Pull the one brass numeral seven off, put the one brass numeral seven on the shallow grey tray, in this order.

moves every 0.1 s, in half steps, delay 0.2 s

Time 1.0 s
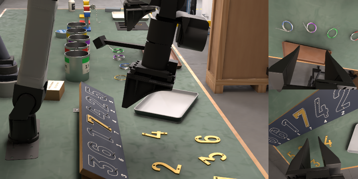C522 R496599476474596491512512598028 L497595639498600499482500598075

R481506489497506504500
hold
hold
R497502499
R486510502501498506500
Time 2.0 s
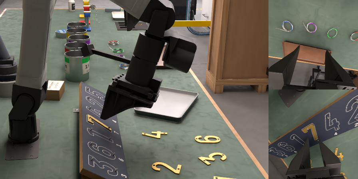C522 R486605474463592491514516598028 L497595639498600499482500598075

R487520501
R490516502
hold
R492514502502498504472
hold
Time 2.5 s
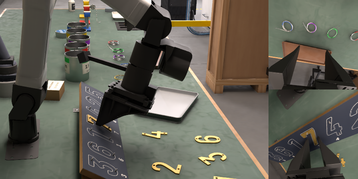C522 R484608474462592490514516598028 L497595639498600499482500598075

R492514502502500504500
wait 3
R496502497
R503490496
R509480496
R514470498497500499500
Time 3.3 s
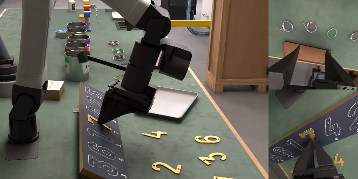C522 R484608475462592492513514598008 L497595639498600499482500598075

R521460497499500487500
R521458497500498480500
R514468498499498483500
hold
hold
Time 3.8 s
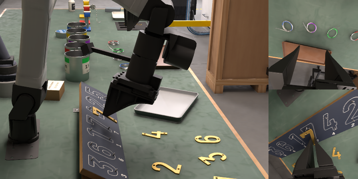C522 R487603474465593492514514598008 L497595639498600499482500598075

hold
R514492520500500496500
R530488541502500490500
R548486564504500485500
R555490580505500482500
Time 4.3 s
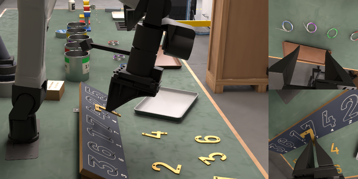C522 R489600475471595492515513598008 L497595639498600499482500598075

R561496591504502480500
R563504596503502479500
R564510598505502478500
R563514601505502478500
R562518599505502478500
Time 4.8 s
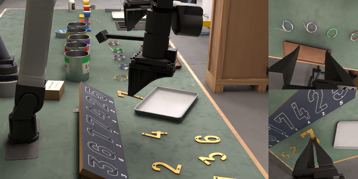C522 R502599493486599494517508598008 L497595639498600499482500598075

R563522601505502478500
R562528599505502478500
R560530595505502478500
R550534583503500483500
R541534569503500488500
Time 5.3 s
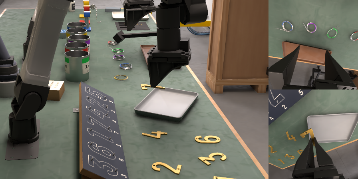C522 R517603515504600498519501598008 L497595639498600499482500598075

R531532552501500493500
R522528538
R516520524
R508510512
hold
